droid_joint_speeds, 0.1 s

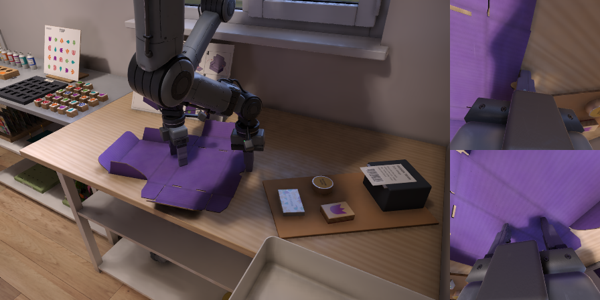R joints -7 27 -61 88 -13 -60 46, 151 -109 15, 0 0 -100, 49 -87 0, 64. L joints 12 -3 -121 68 -31 -60 49, -78 -54 13, -5 1 -100, -98 17 5, 0. Torso joints 756. Base. Camera -44 768 619, 4 -83 -55, -100 -3 -3

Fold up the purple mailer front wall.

[0.01, -0.01, 0.01, -0.01, -0.01, 0.00, 0.00, 0.31, 0.42, 0.22, -0.60, 0.55, 0.77, 0.35, -0.02, 1.00, 0.001, 0.000, 0.000, 0.00]
